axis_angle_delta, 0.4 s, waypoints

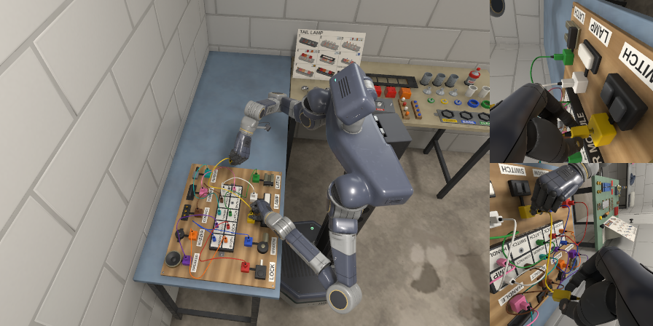R 433 -133 242, 63 -3 -78, -12 98 -13, 2, tips 15 35 124, 16 58 125, 7 45 63, -11 43 56, -22 42 51. L 362 38 69, 68 -21 -70, 24 97 -6, 2, tips 13 -34 125, 16 -57 127, 6 -45 63, -10 -42 56, -22 -42 51. Base. Camera 451 696 1289, -5 -61 -79, -100 9 0

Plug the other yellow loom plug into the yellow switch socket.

right position: 0.0 0.0 0.0; gripper: 0.0; thumb: 0.1 1.4 -0.4; index: 0.2 -1.4 -0.5; ring: 0.0 0.0 0.0; little: 0.1 0.0 0.0
left position: 0.0 0.1 -0.5; rotation: 0.68 0.73 -0.12 0.2; gripper: 0.0; thumb: 0.4 -1.9 -0.6; index: 0.3 1.9 -0.7; middle: 0.0 0.0 0.0; ring: 0.0 0.0 0.0; little: 0.1 0.0 0.0
base: 0.0 0.0 0.0
